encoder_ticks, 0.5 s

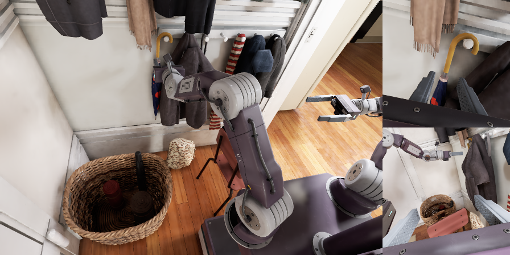R joints 49 43 94 57 105 37, 405 -258 793, 24 96 -17, 97 -25 -4, 110. L joints 20 37 94 149 33 23, 709 341 840, 98 7 -20, 7 -100 -2, 45. Torso joints 353. Camera -54 459 1309, 62 -25 -75, -24 -96 12
2602,2541,3113,2693,3239,2470,110,2280,2465,3113,3743,2422,2312,45,353

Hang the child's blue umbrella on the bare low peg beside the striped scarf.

2602,2541,3114,2693,3239,2468,110,2274,2480,3103,3778,2437,2278,45,353
